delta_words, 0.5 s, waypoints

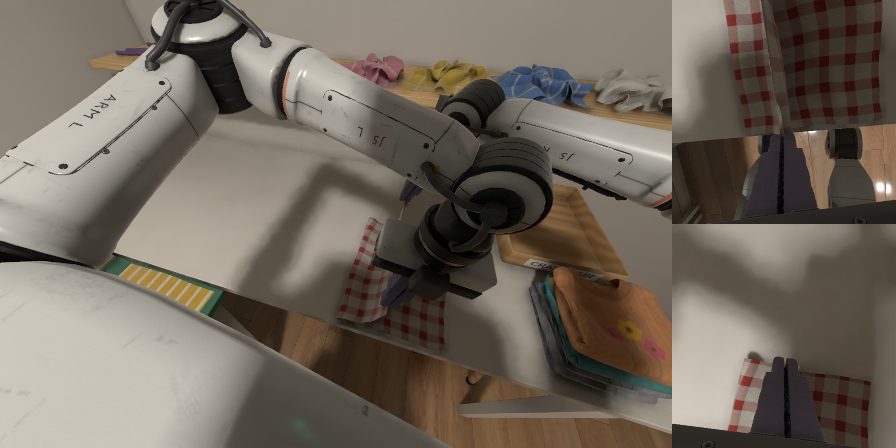R 172 369 410, -4 92 38, 96 15 -25, 2. L 92 372 152, -15 99 4, 94 16 -29, 2. Base. Head 24 49. Camera 1279, 0 76 65, 100 0 0

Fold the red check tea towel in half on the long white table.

R right 42 down 42 near 13 tipnear 1 ccw 1 tipleft 2 close 2 L right 42 down 42 near 14 tipaway 1 tipleft 2 close 2 B500500500
